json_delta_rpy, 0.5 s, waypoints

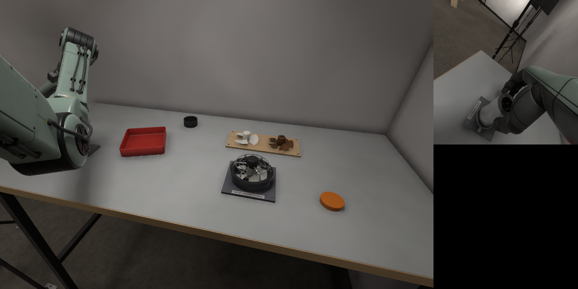R 183 610 986, 1 0 -100, -66 75 0, 60, tips 20 16 149, 31 96 150, 8 96 150, -13 48 79. Base. Camera 213 -198 1312, 49 68 -54, 82 -58 1

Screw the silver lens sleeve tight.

{"arm": {"position": {"x": -1.4, "y": -2.7, "z": 0.8}, "rotation": {"roll": -0.2, "pitch": 0.5, "yaw": 42.7}, "grip": 0.53, "thumb": {"thumb_x": -0.1, "thumb_y": 0.3, "thumb_z": 0.0}, "index": {"index_x": 0.0, "index_y": 0.2, "index_z": 0.0}, "middle": {"middle_x": 0.0, "middle_y": -0.8, "middle_z": 0.0}, "ring": {"ring_x": 0.0, "ring_y": 0.6, "ring_z": -0.3}}, "base": {"forward": -0.1, "left": 0.0, "turn_left": 0.0}}
